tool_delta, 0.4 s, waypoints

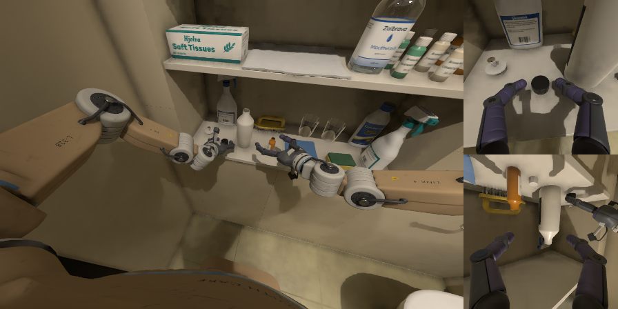R 144 391 421, -38 27 88, -92 0 -40, 90, tips 0 -54 146, 0 52 147. L -37 495 536, 28 46 85, 95 0 -31, 47, tips 0 32 146, 0 -32 146. Camera 521, 0 74 67, 100 0 0

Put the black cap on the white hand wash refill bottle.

R499500500500500500501t500500500i500501500 L492500511500498500501t500500500i500500500
